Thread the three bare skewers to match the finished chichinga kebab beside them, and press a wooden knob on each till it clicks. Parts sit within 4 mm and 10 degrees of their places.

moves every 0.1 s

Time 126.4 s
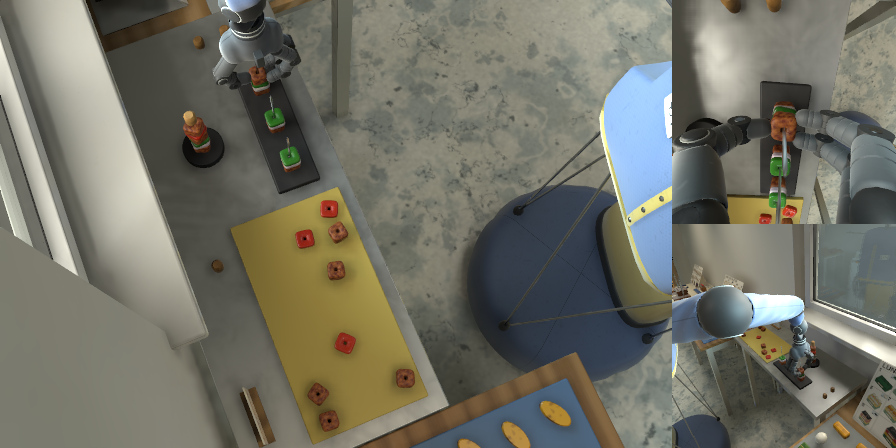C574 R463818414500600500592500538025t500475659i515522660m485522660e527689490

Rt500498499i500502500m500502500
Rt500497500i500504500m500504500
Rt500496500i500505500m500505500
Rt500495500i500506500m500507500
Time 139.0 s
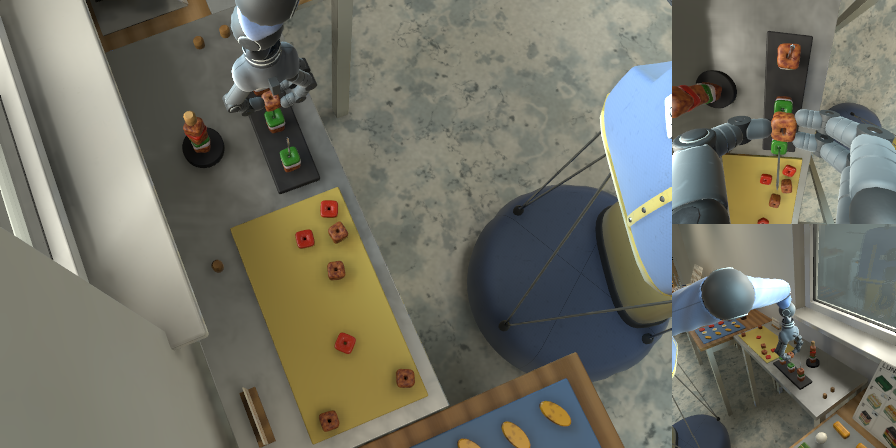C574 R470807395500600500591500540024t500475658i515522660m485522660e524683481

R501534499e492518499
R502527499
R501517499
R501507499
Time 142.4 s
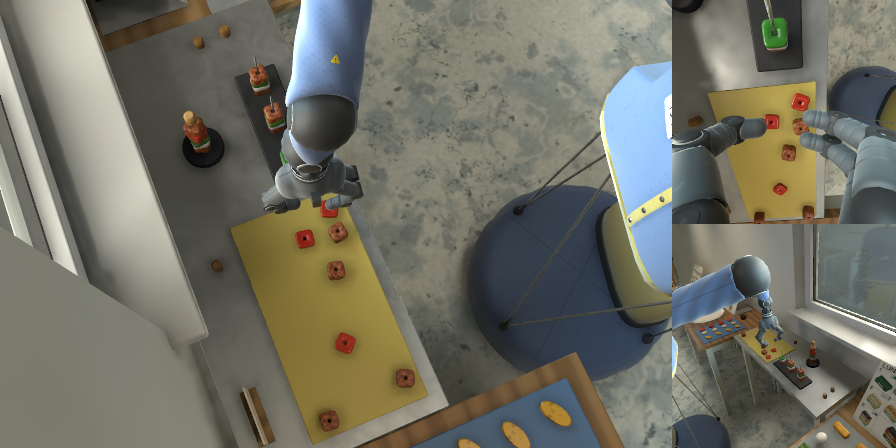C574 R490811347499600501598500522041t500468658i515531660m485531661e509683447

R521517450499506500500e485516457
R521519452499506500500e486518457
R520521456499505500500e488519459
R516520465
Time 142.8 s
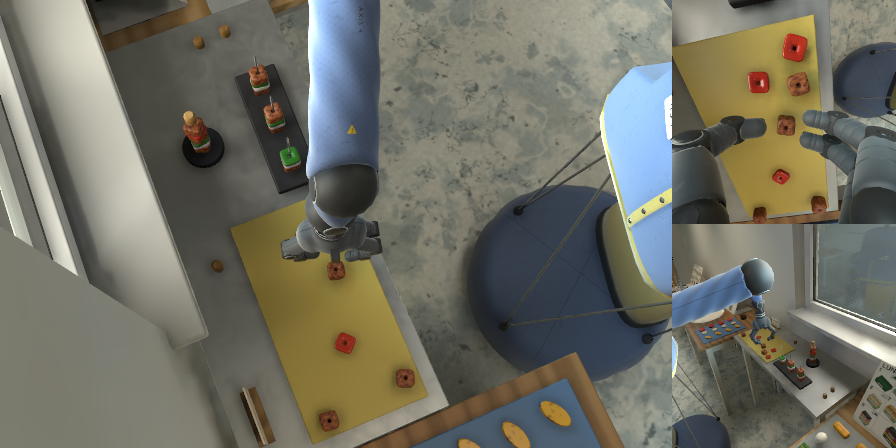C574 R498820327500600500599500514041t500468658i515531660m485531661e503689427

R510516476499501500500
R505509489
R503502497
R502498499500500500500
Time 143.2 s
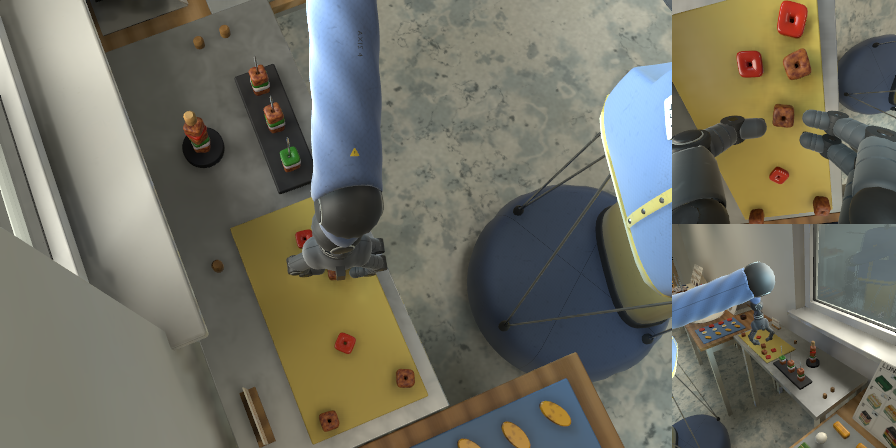C574 R500823323500600500599500514041t500468658i515531660m485531661e502693421

R501498499
R500501499
R500509499500501500500
R500517499
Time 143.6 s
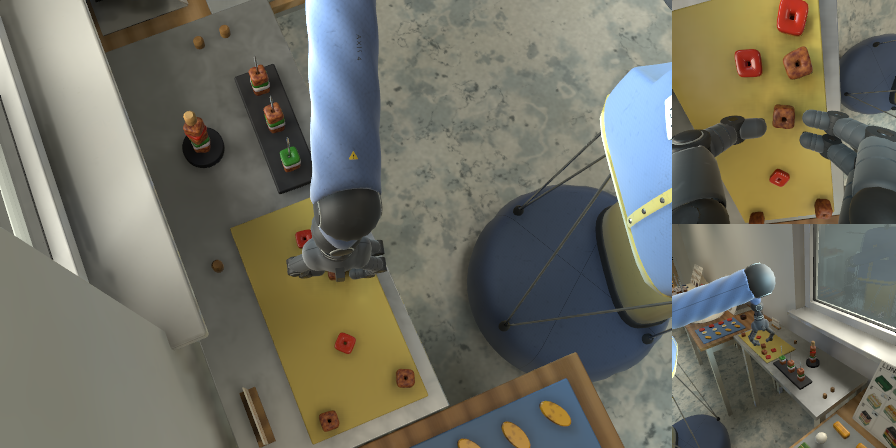C574 R500826323500600500599500513041t500468658i515531660m485531661e501694421

R500519499
R500515499
R501508499
R501502500
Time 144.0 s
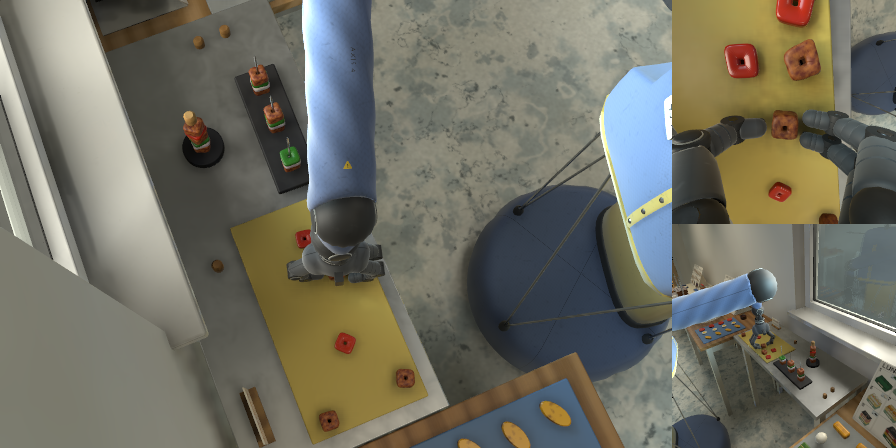C574 R500832323500600500599500513041t500468658i515531660m485531661e500699419

hold
hold
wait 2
Rt500507500i500495499m500494499
hold
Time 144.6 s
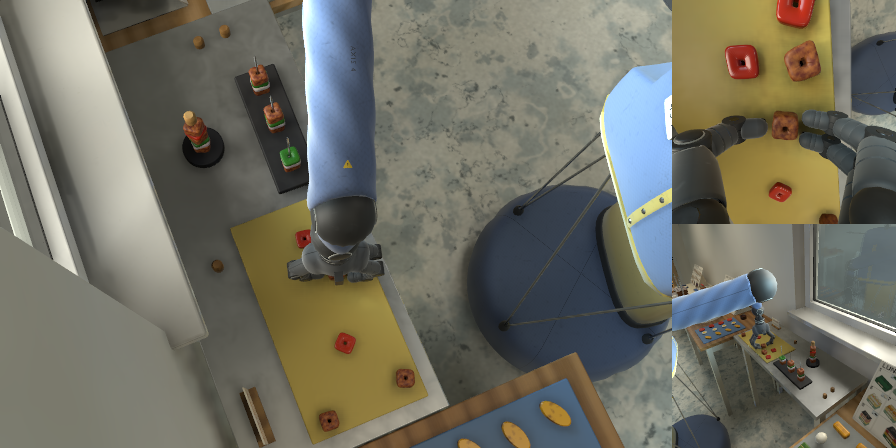C574 R499832323500600500599500513039t500469658i515530660m485530660e500699420

Ri500495500
Ri500495500m500495500
Rt500501500i500495500m500495500
Rt500498500i500495500
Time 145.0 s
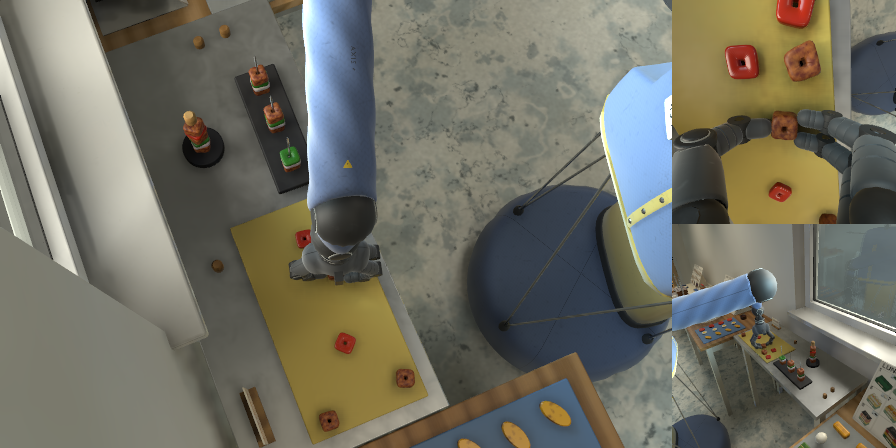C574 R499832323500600500599500513027t500474659i515524660m485523660e500699420

Ri500499500m500501500
Rt500501499i500500499m500500499
Rt500504498i500499499m500498499
hold
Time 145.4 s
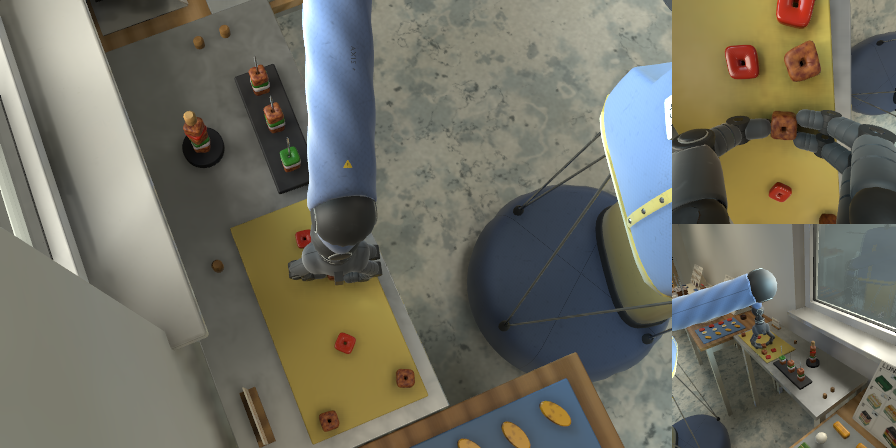C574 R499832323500600500599500513026t500474658i515523660m485522660e500699420

Rt500503499i500497499
Rm500497499
R501496499
R501491499t500503499
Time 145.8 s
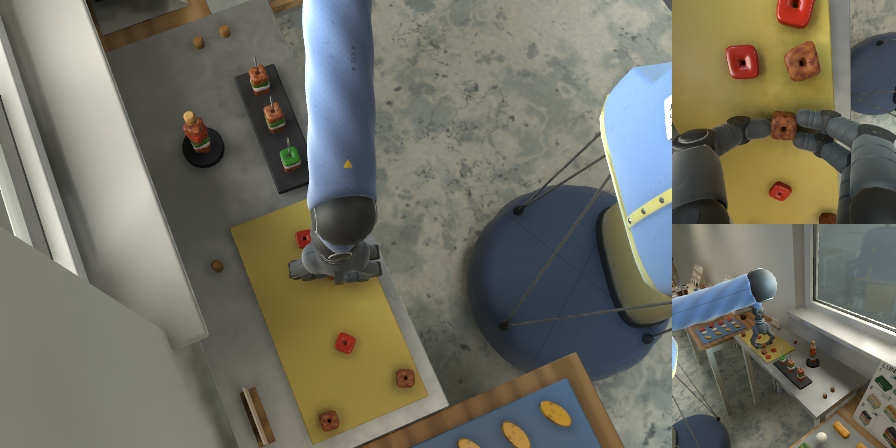C574 R499831323500600500599500513025t500474658i515523660m485522659e500699420

R501484500i500497499
R501475501m500497499e504484504
R499466505e507476509
R495459512500498500500t500504499i500497499
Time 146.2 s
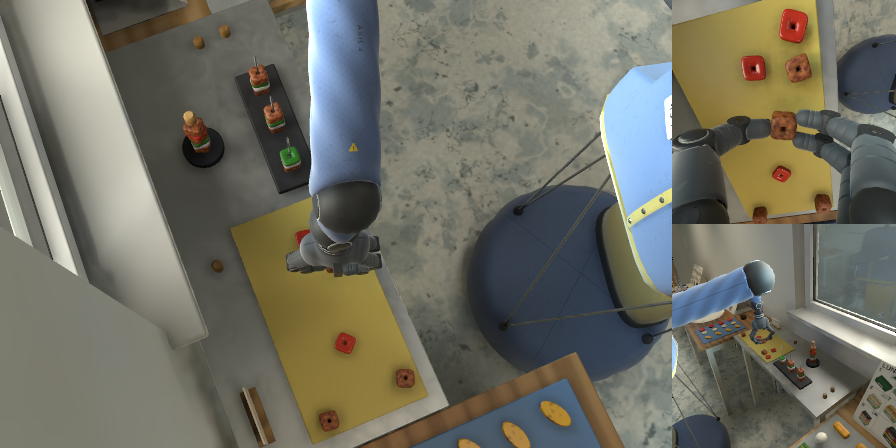C574 R499822324500600500599500513025t500475658i515523660m485522659e502692422

R493458521500496500500m500497499
R489459528500494500500
R487463532501494500500t500504499i500496499m500496499
R486465534501494500500
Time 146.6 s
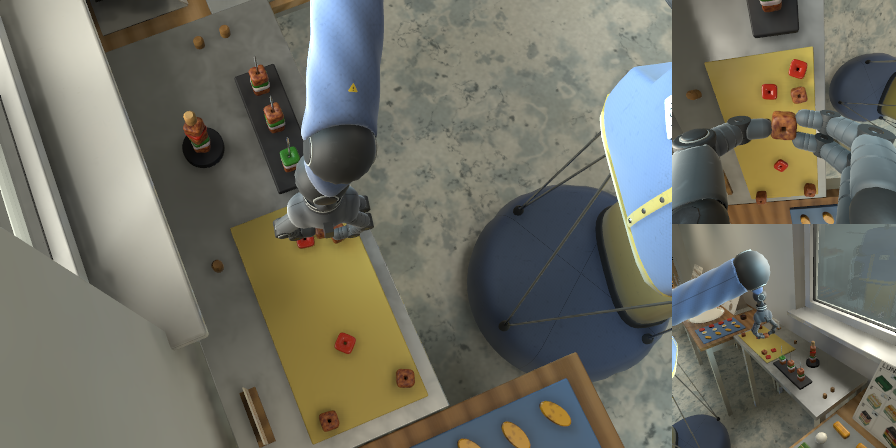C574 R494803337499600500598501521025t500475658i515522660m485521660e507681436

R486467537501494500500e516480535
R486470539501494499500e517481535
R485472540501494500500
R483475541501494500500
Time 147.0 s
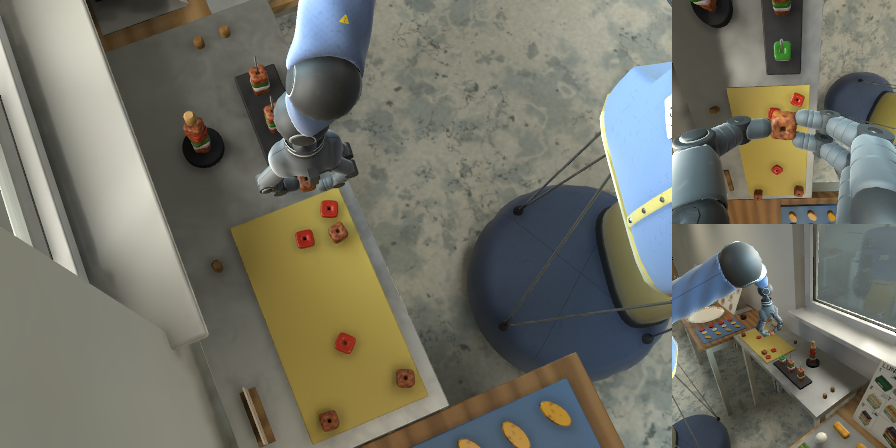C574 R487791354499600500595501530024t500475658i515522660m485521660e515673452

R483478542501494500500
R484483541501495500500e516493531
R487488534501496500500
R491492524
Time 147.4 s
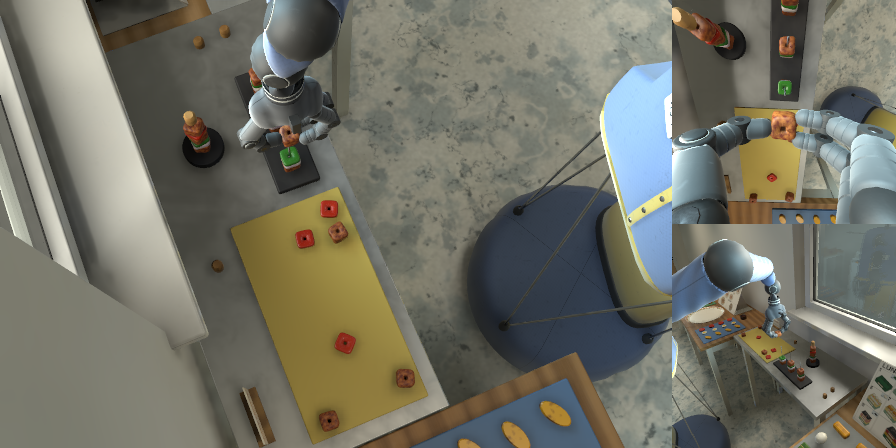C574 R480785371500600499593500537024t500475658i515522660m485521660e521670465

R495496515
R497497509
R499498504
hold
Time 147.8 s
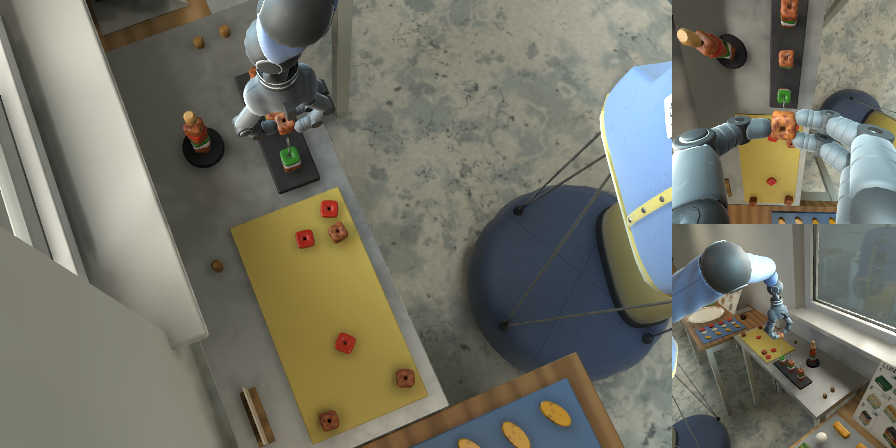C574 R479784374500600500593500537024t500475658i515522660m485521660e523670469

hold
R501498499
hold
R501503500
R501512500500499500500
R501521500
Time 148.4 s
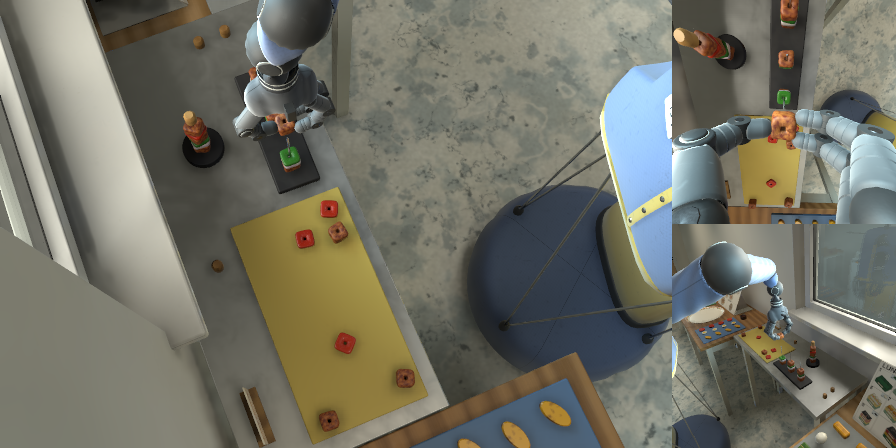C574 R478787375500600500593500537024t500475658i515522660m485521660e522672469

R501527500
R501525500e493514500
R502516499
R502510499
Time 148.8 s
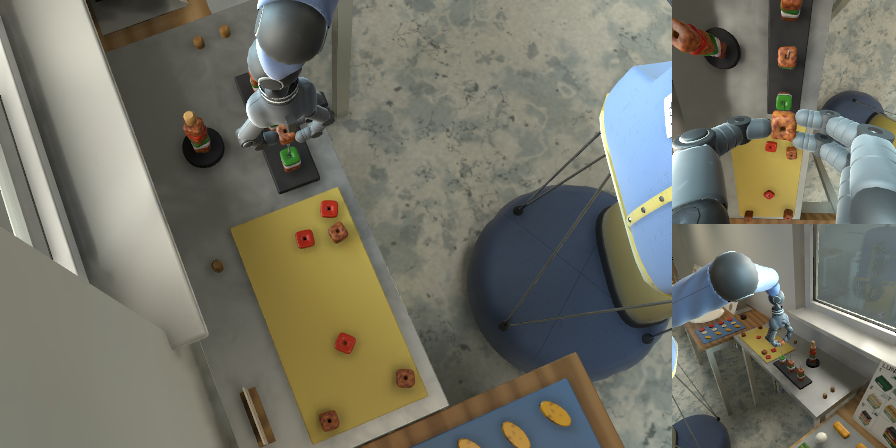C574 R478797375500600500593500538024t500475658i515522660m485521660e519676468

R502508499
R501513499
R501522499
R501531499
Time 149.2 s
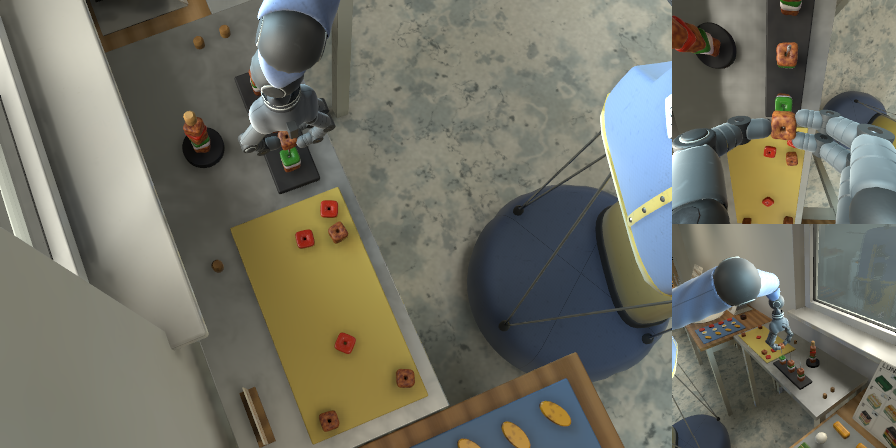C574 R479804375500600500593500538024t500475658i515522660m485521660e517681468

R501534499e492519499
R501530500
R501521499
R502512499
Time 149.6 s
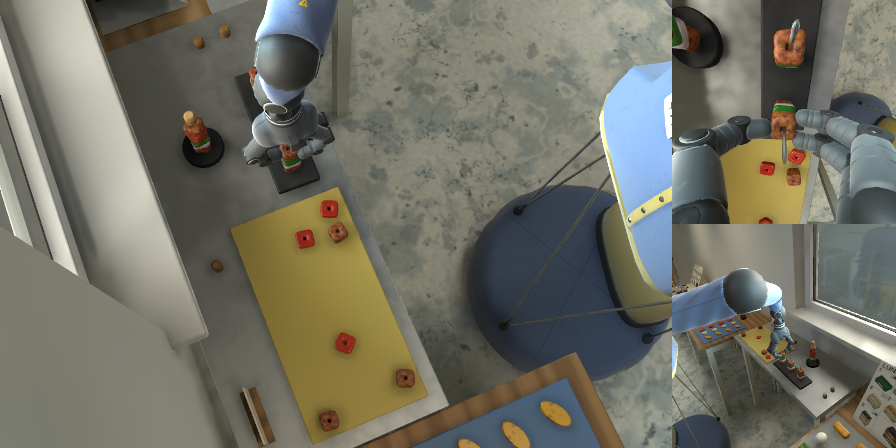C574 R478817375500600500593500538024t500475658i515522660m485521660e514688466

R502504499
hold
hold
Rt500502499i500498499m500498499
Rt500500501i500499500m500499500
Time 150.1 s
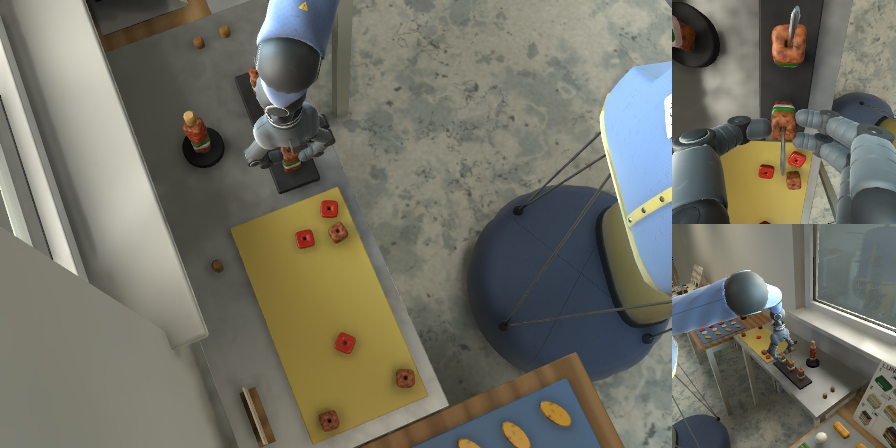C574 R479818375500600500593500538024t500475658i515522660m485521660e514688466

Rt500498500i500502500m500502500
Rt500497500i500503500m500503500
Rt500496500i500504500m500504500
Rt500494500i500507500m500508500
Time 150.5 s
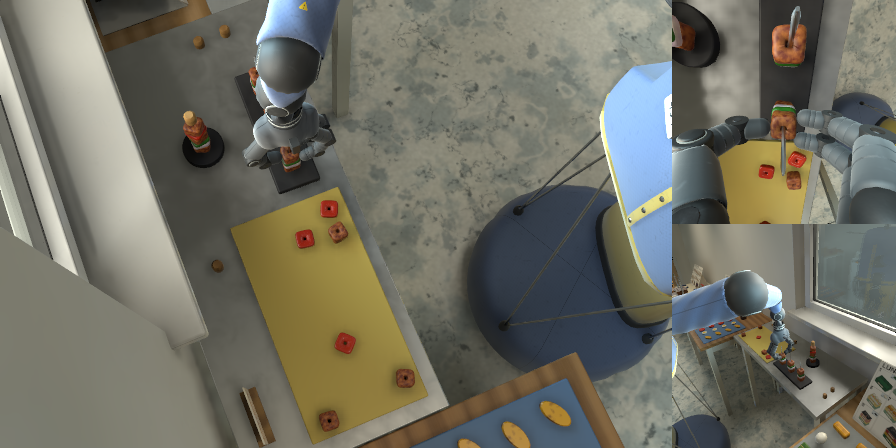C574 R478818375500600500593500538030t500472659i515525660m485524660e514688466

Rt500496500
Ri500504500
hold
hold
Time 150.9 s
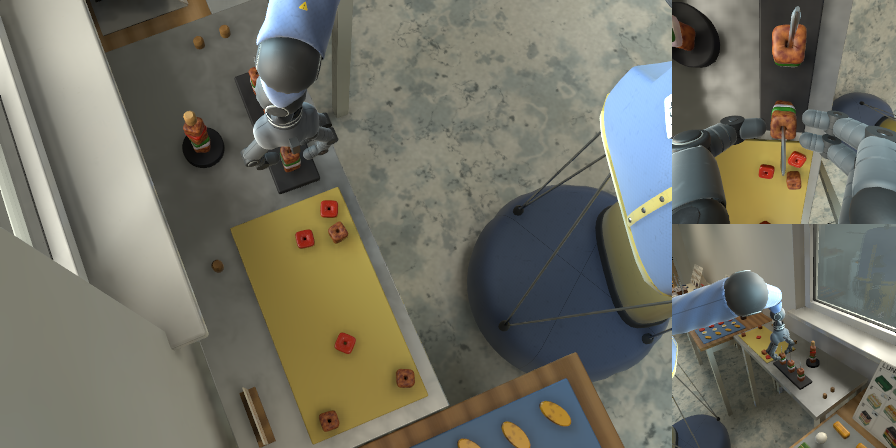C574 R478818375500600500593500538041t500468659i515530660m485531660e514688466

R501493499
R501483499
R501470499
R501458500500499500500e510478504
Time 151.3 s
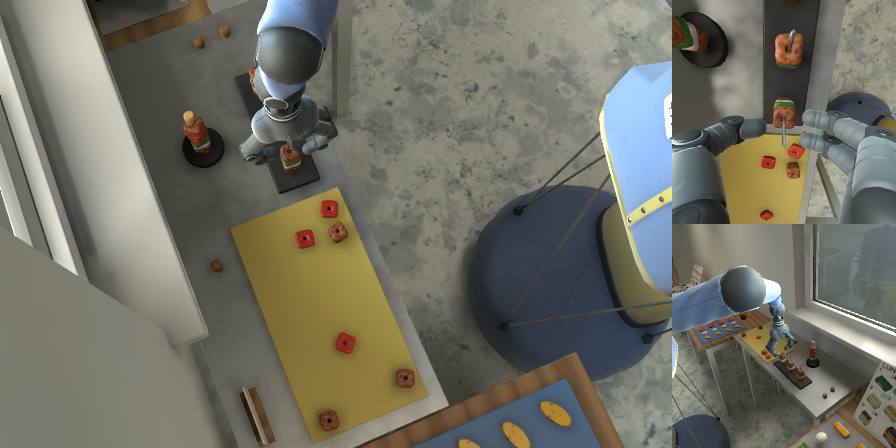C574 R478810375500600500593500538041t500467659i515531660m485531660e516685467

R502455497500495500500
R503460491500489500500
R503472486501485499500
R503484482501483499500
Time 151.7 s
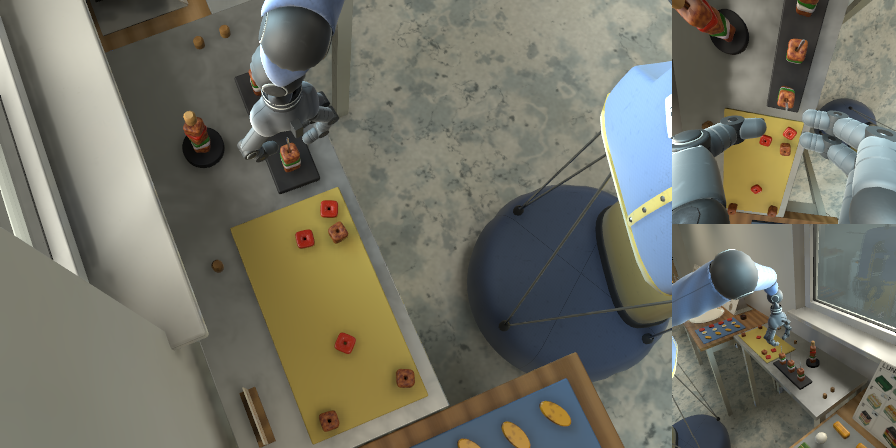C574 R479796372500600500586500550041t500467659i515531660m485531660e519676466

R504493480500482500500
R505500479500481500500e495496483
R505505480500481500500e494497481
R505508480500481500500
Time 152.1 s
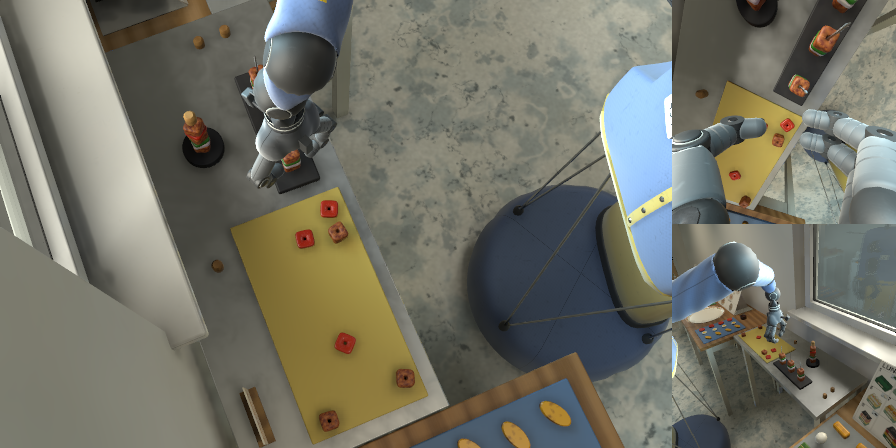C574 R481796363500600500567500575041t500467659i515531660m485531660e517673458

R504510481500482500500
R504511481500482500500
R504512482500482500500
R504512483500482500500
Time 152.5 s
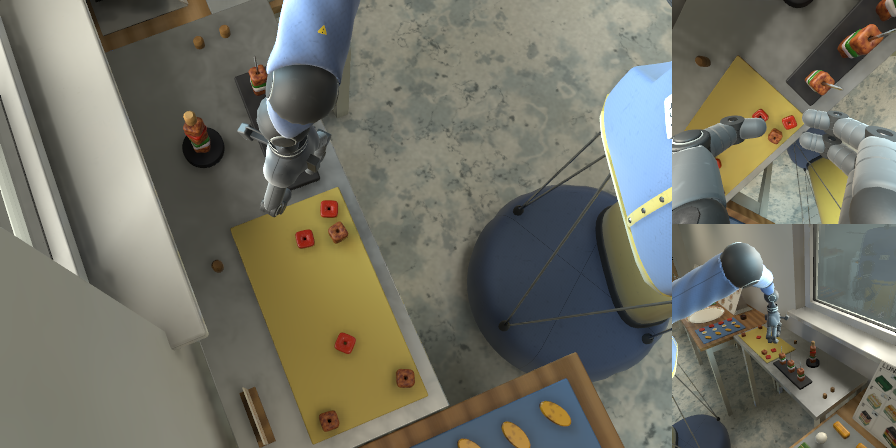C574 R482802355500600500544499590041t500467659i515531660m485531660e514674450

R504513484500481501500
R504514484499481501500
R504515485500482500500e493506485
R504515485500482500500e494504484
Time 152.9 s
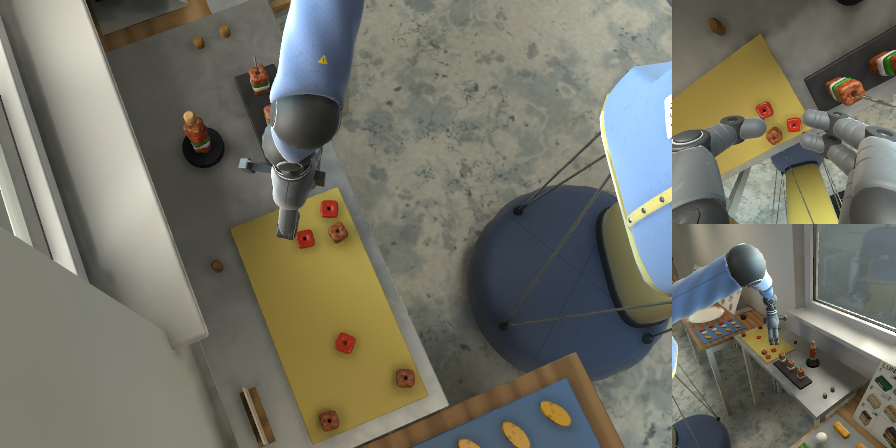C574 R483808348500600501517499599041t500467659i515531660m485531660e511676443

R503514485500482500500
R503515485500482500500
R503516486500482500500
R504518486499482501500
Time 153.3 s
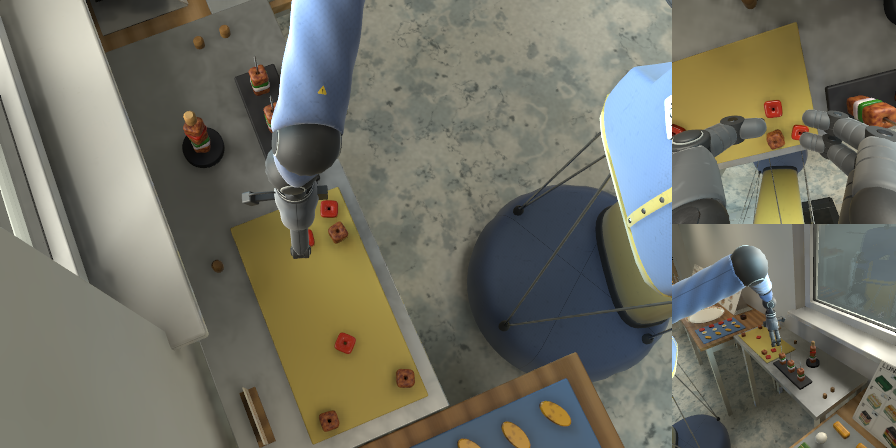C574 R484816343500600501490499600041t500467659i515531660m485531660e508678435

R504519487499484501500
R503520488500489500500
R502516491500494500500
R502507495
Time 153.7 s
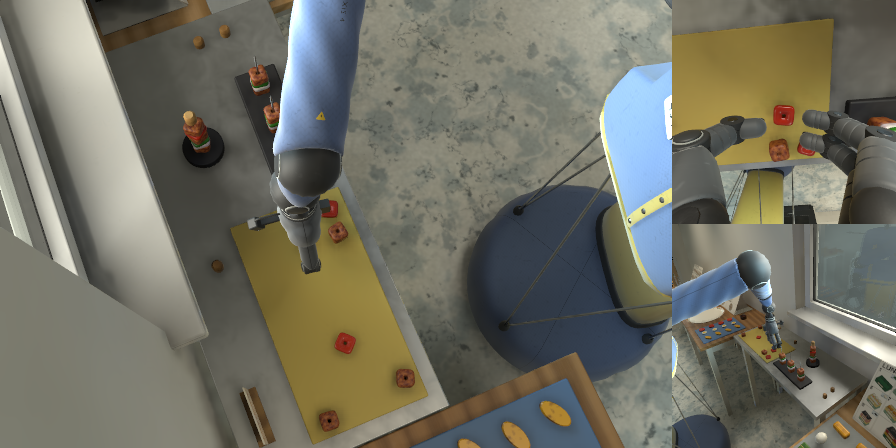C574 R485824338500600500476500597041t500467659i515531660m485531660e506682429

hold
hold
hold
R501508499
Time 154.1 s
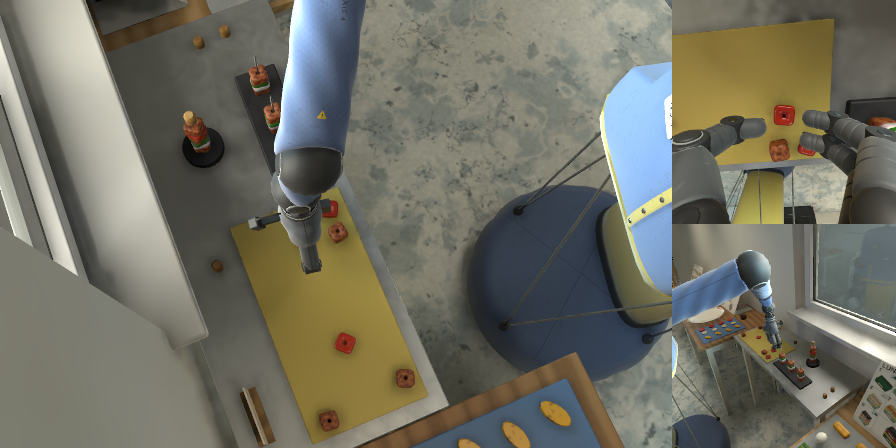C574 R485823338500600500476500597041t500467659i515531660m485531660e506683430

R502517499
R503521500e495514495
R502519500
R502514500
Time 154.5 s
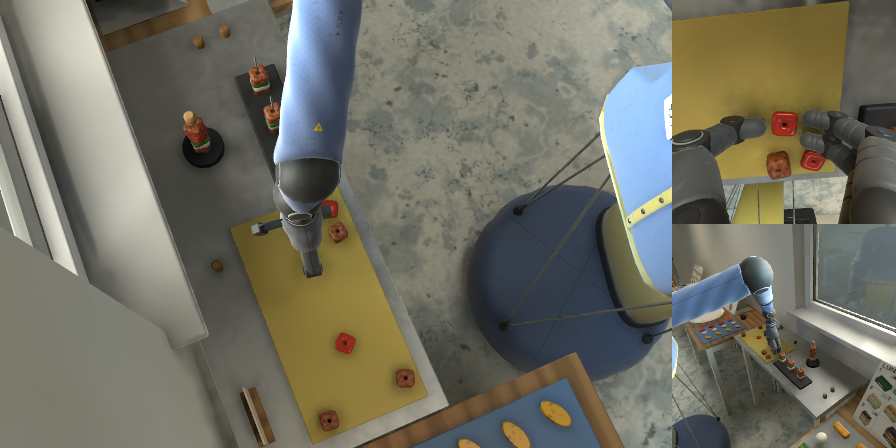C574 R485832338500600500476500597041t500467659i515531660m485531660e504687428

R502508499
hold
hold
Rt500507500i500495500m500495500
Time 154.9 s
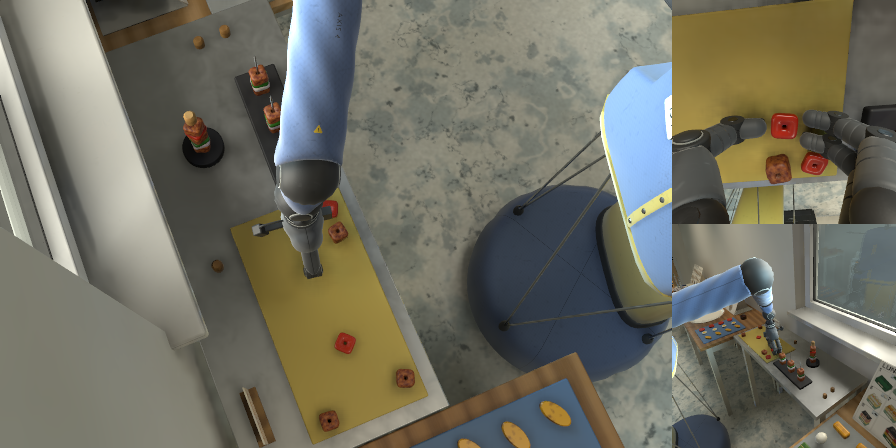C574 R485833338500600500476500597041t500468658i515531660m485531660e503689428

hold
hold
Ri500495500m500496500
R501501500i500495500m500496500
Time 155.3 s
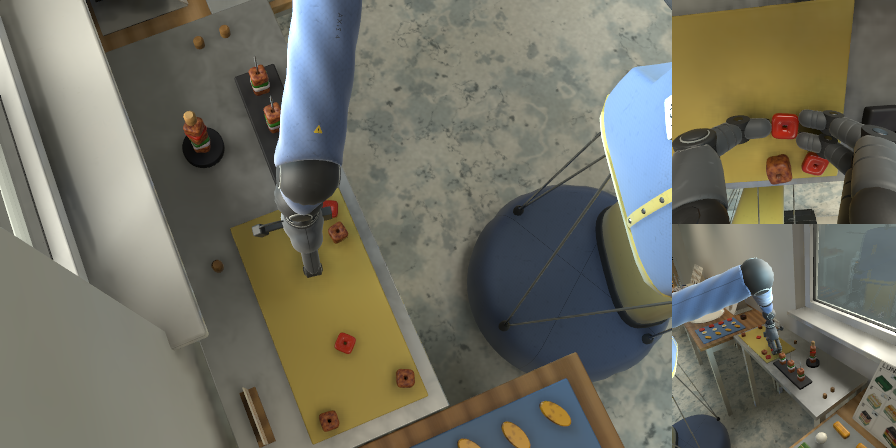C574 R485833338500600500476500597030t500473658i515526660m485526660e503689428

Rt500502500m500496500
Rt500497500i500501500m500499500
Rt500500499i500499500
Rt500502499m500499500
Ri500499500
Rt500503500i500498500m500499500
hold
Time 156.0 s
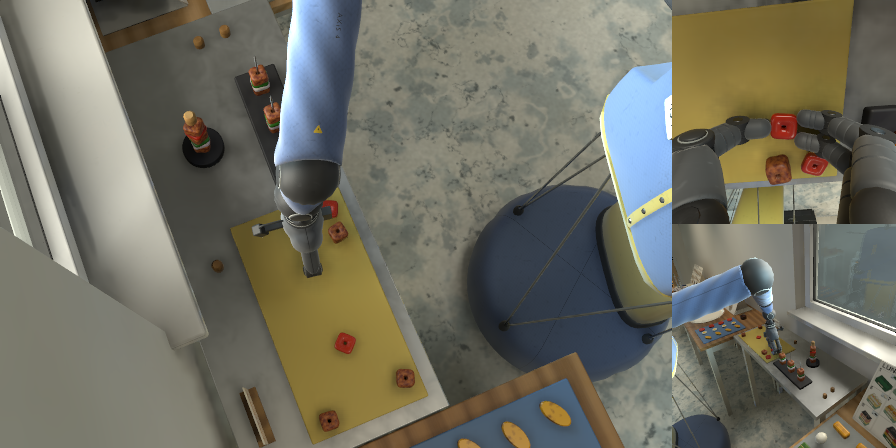C574 R485834338500600500476500597028t500473658i515524659m485524659e503689428

R502497499
R502492499
R501480500
R500466502500501500500t500503499i500497499m500497500
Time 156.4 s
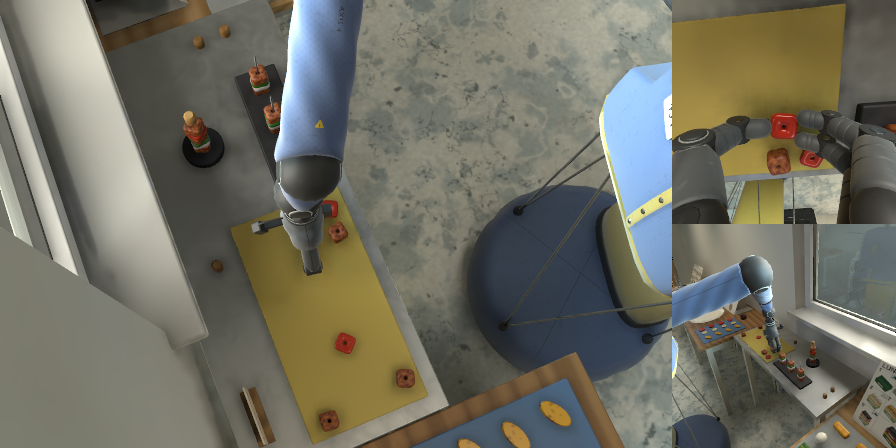C574 R485828339500600500476500597028t500474658i515524660m485524660e504687429

R499457507500506500500
R497455513500512500500e512476519
R495458517500516500500
R494464520501518500500
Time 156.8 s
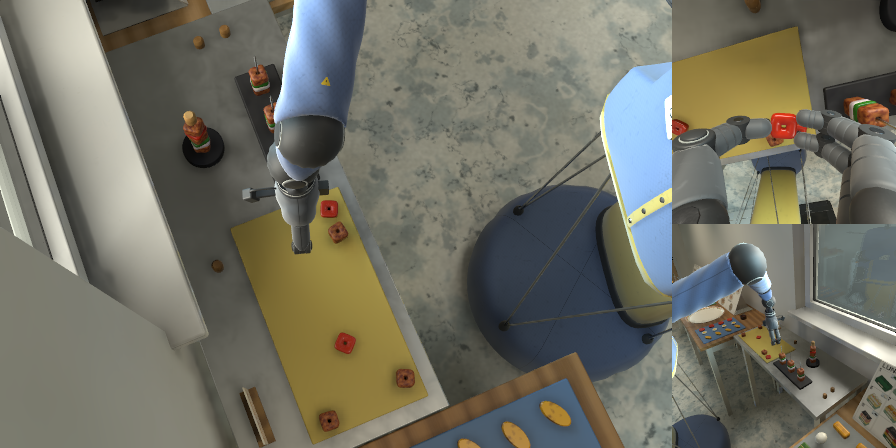C574 R484810345499600499494501600027t500474658i515523660m485523660e510676437

R494470523501519499500
R493473525500519499500
R493476527500519500500
R492478529501519500500e511493525
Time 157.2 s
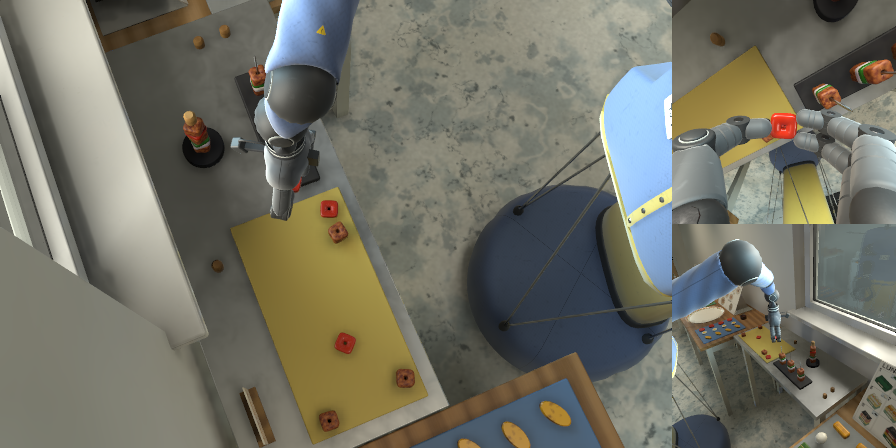C574 R480800356499600499523501597027t500474658i515523660m485523660e514672450

R492480530501519500500e511494525
R491482532501519500500e511497527
R491483533500519500500e511499527
R491485533500519500500
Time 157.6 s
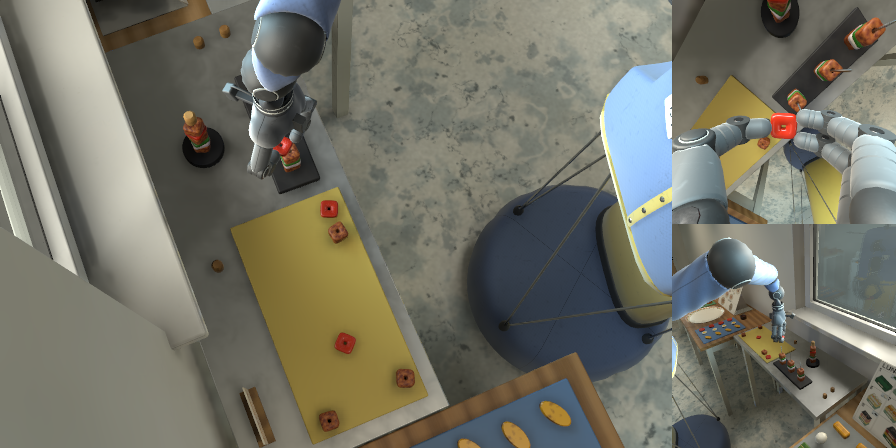C574 R476792370500600499550501587027t500474658i515523660m485523660e520670461

R491487534501519500500
R491488534501518500500
R490489534501518500500
R490490535500519500500
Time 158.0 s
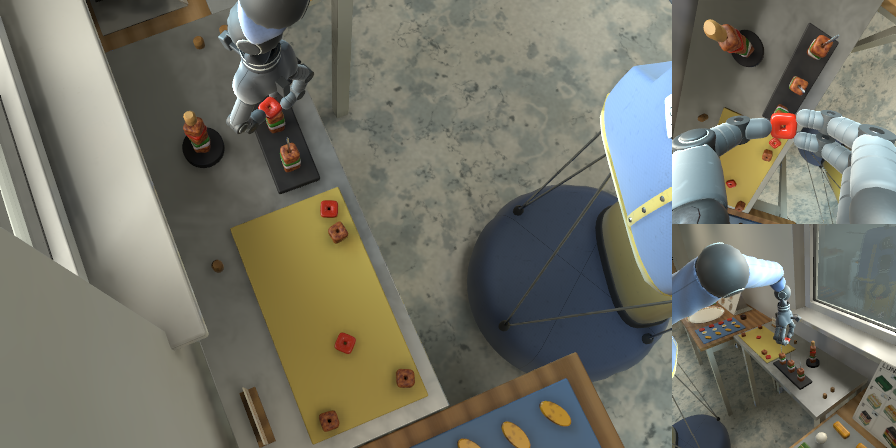C574 R471788385500600499571501570027t500474658i515523660m485523660e525671473

R491492535501519500500e511504522
R491493535501519500500e511503520
R490493536501519500500e511504520
R489493539500518500500e512507523
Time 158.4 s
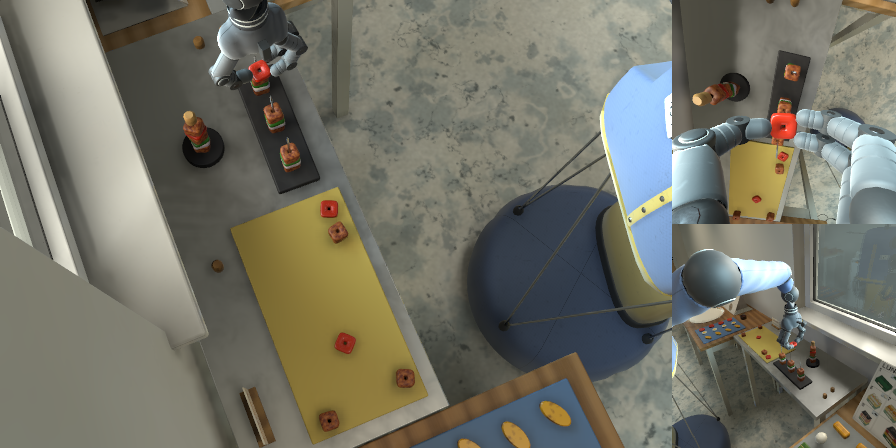C574 R466785401500600500588500547027t500474658i515523660m485523660e530672483

R490495537501514500500e511507521
R492497530501508500500e508506515
R495498519501503500500e505504509
R497498511501501501500
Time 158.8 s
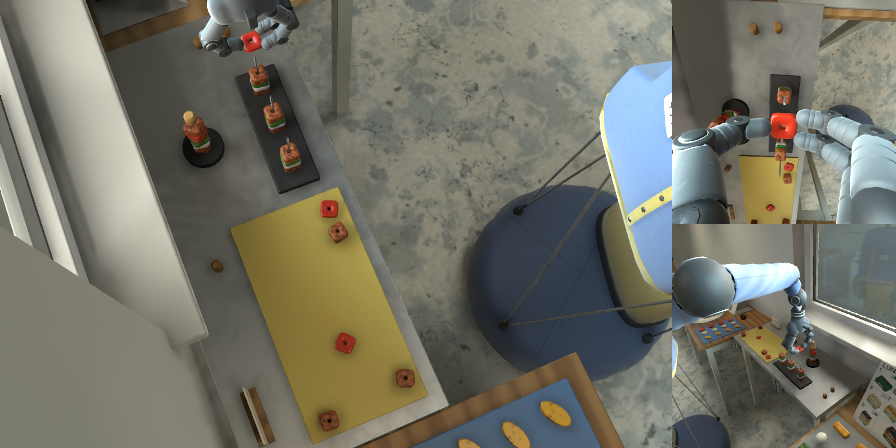C574 R463785413500600499593500537027t500474658i515523660m485523660e534674490

R499498505
hold
hold
hold
R501508499
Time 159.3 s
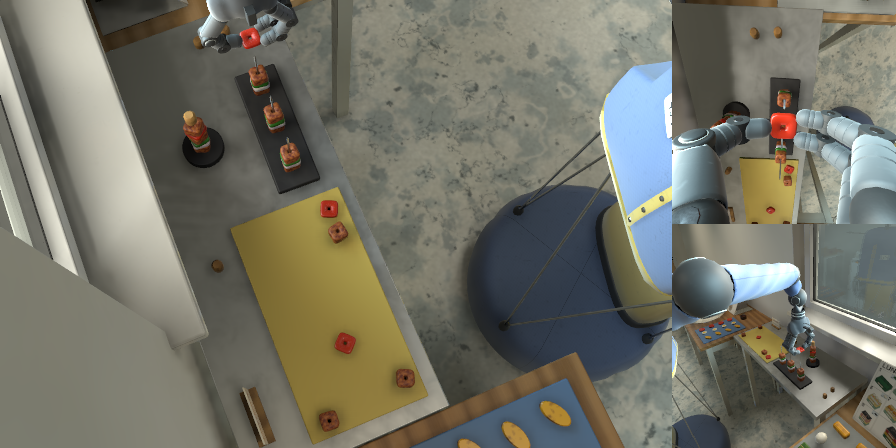C574 R463785414500600500593500537027t500474658i515523660m485523660e535674491

R502519500500499500500
R502528500
R501530500
R501523500m500497498e494512500
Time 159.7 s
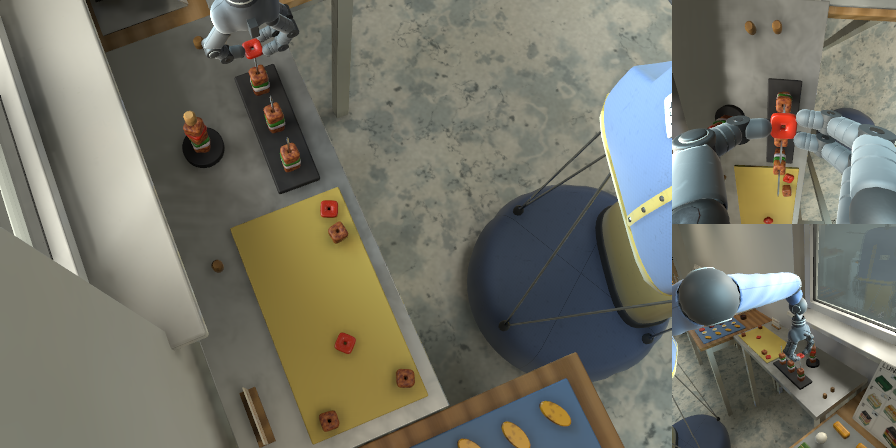C574 R462796414500600500593500538027t500474658i515523660m485523660e532680491

R502514499
R502509499
R502511499
R501521499
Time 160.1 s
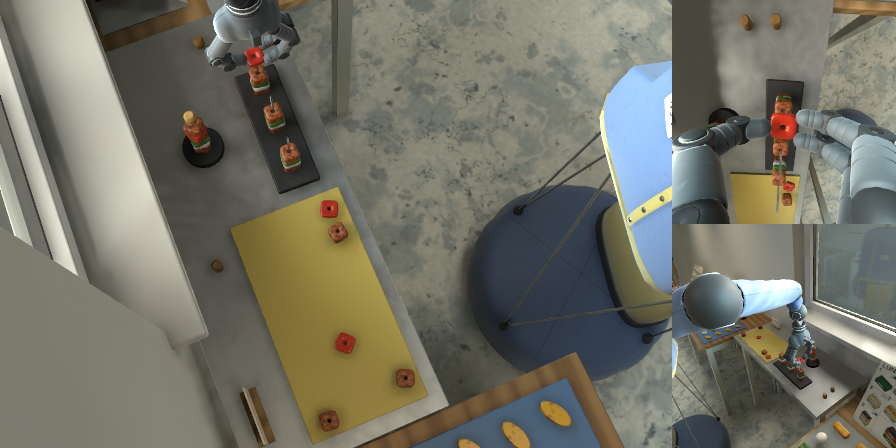C574 R463802414500600500593500538027t500474659i515523660m485523659e531682491

R501529499
R501527500
R501518499e495510499
R502508499e497504498
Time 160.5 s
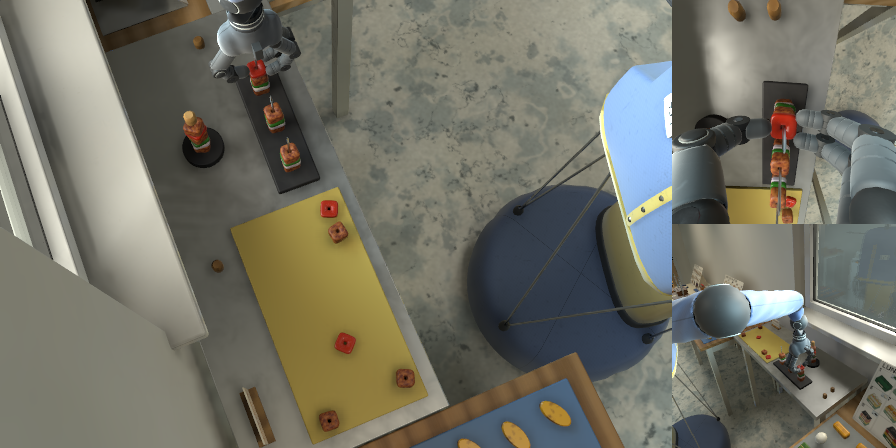C574 R462812414500600500593500538027t500474659i515523660m485523659e528688491

hold
hold
hold
Rt500502499i500498500m500498499
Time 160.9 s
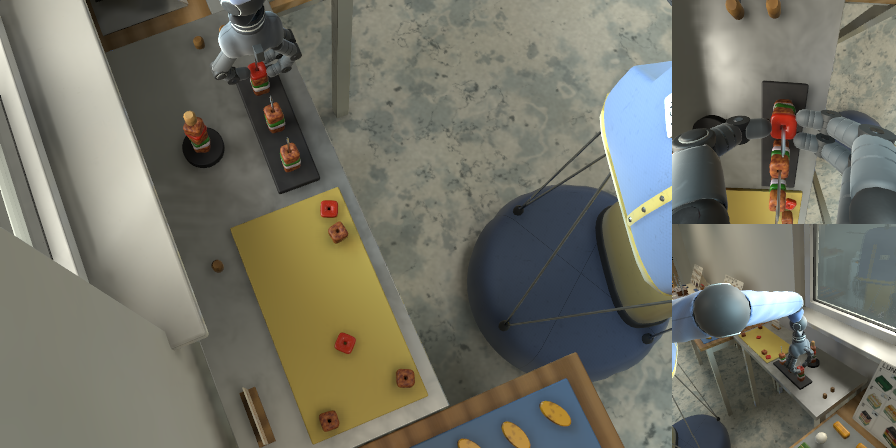C574 R463814414500600500593500538027t500474659i515523660m485523659e528688491

Rt500501500i500499500m500499500
Rt500499500i500501500m500501500
Rt500498500i500502500m500502500
Rt500496500i500504500m500504500
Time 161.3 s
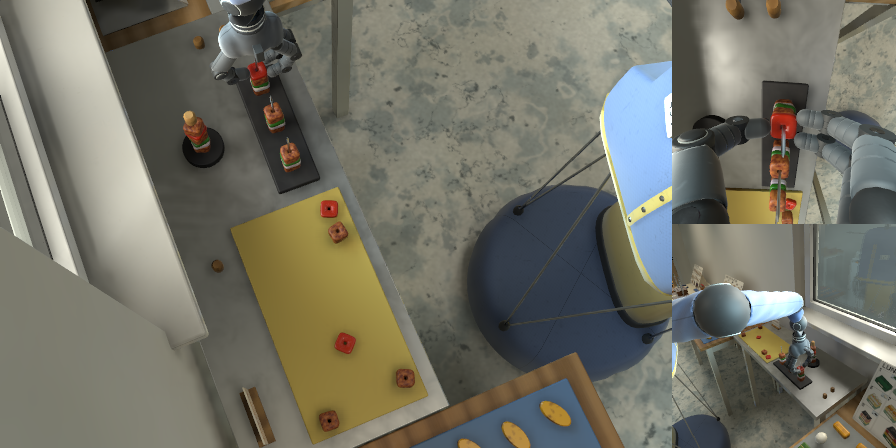C574 R463814414500600500593500538029t500472659i515524660m485524660e528688491

Rt500495500i500505500m500505500
Ri500505500m500505500
Rt500498500
Ri500502500
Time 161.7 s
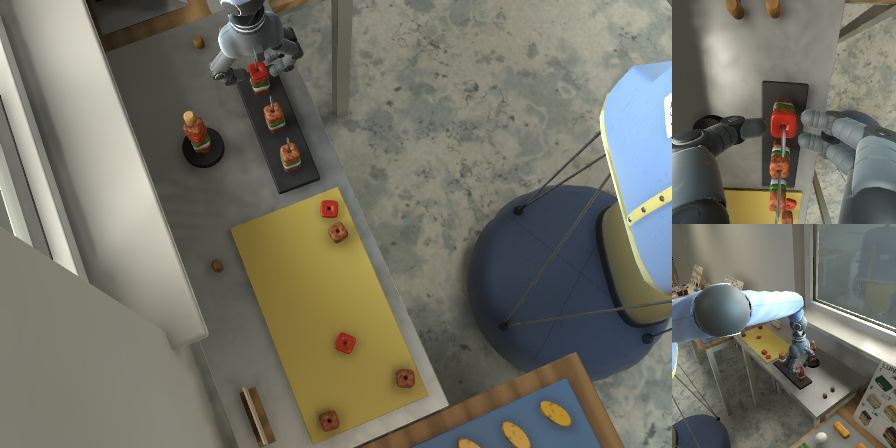C574 R463814414500600500593500538039t500468659i515529660m485529660e528688491

hold
R501497499
R501488499
R501477499
R502472498
